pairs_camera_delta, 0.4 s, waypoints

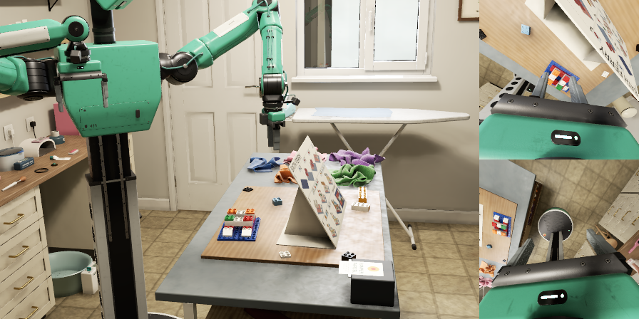R -435 -151 1538, 3 96 27, -92 13 -36, 110. L 118 -50 1905, 4 96 27, 29 25 -92, 42. Base. Camera 1604, -3 -96 -27

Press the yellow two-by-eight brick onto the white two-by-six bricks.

R: position x=+0 y=+0 z=+0 rotation rx=+0.0 ry=+0.0 rz=-0.1 | L: position x=+117 y=-75 z=+58 rotation rx=-0.4 ry=-17.8 rz=-4.9 | base forward=+0 left=+0 turn_left=+0.0
